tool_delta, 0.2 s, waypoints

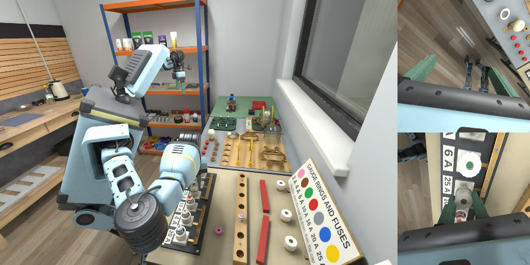R -51 535 551, 0 100 0, 99 0 14, 32. L -137 304 1190, 0 100 0, 37 0 -93, 110. Base. Camera 1461, -3 47 88, 100 6 0

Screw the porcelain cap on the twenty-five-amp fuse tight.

R500500501500500454515 L500500500 B500500500
